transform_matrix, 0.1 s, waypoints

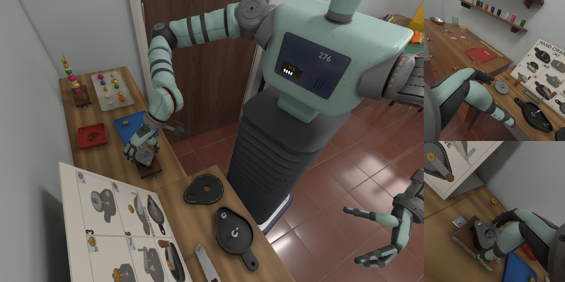R 522 -226 49, 0 0 -100, 97 -24 0, 67, tips 13 0 105, 20 79 105, 5 79 105. L 340 323 154, 54 -71 -45, -72 -67 19, 81, tips 13 10 103, 18 -89 104, 3 -89 105. Base. Camera 682 184 601, -50 -42 -76, -71 70 8
right matrix: 0.243 0.970 0.001 0.522 0.970 -0.243 0.000 -0.226 0.000 0.001 -1.000 0.049; gripper: 0.067; thumb: 0.013 0.000 0.105; index: 0.020 0.079 0.105; middle: 0.005 0.079 0.105
left matrix: 0.434 -0.720 0.542 0.340 -0.224 -0.669 -0.709 0.323 0.873 0.186 -0.451 0.154; gripper: 0.081; thumb: 0.013 0.010 0.103; index: 0.018 -0.089 0.104; middle: 0.003 -0.089 0.105
base: 0.000 0.000 0.000

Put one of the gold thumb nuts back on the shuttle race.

right matrix: 0.243 0.970 0.001 0.522 0.970 -0.243 0.000 -0.226 0.000 0.001 -1.000 0.055; gripper: 0.068; middle: 0.005 0.078 0.105
